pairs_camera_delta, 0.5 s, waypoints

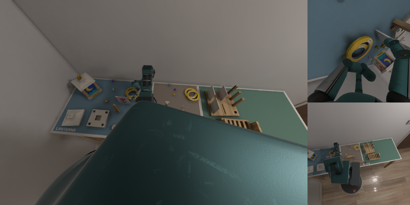R -139 -84 838, -66 43 61, -74 -23 -63, 104, tips 0 28 101, 66 38 152, -66 38 152. Base. Head -72 61. Camera 740, 0 -48 -88

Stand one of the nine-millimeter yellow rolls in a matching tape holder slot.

position x=+0 y=+12 z=+25 rotation rx=+0.8 ry=+5.3 rz=-2.9 grip=+1 thumb thumb_x=+0 thumb_y=+0 thumb_z=+1 index index_x=+0 index_y=+0 index_z=+0 middle middle_x=+0 middle_y=+0 middle_z=+0 | base forward=+0 left=+0 turn_left=+0.0
